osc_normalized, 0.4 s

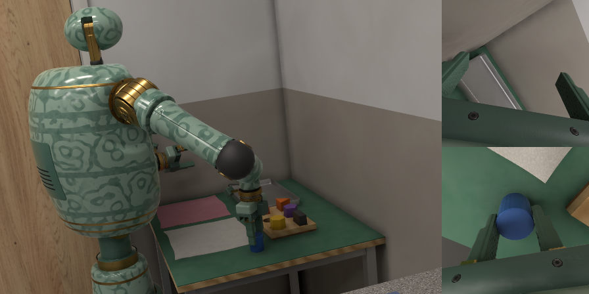R 316 -303 39, 1 0 -100, 90 43 1, 41. L 450 221 188, 99 -14 -5, -7 -70 71, 110. Base. Camera -538 -1502 656, 53 82 -22, 82 -56 -12

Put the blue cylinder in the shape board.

[0.001, -0.001, 0.081, 0.000, 0.000, 0.000, 0.44, 0.000, 0.000, 0.000, 0.000, 0.000, 0.000, -1.00, 0.000, 0.000, 0.000]
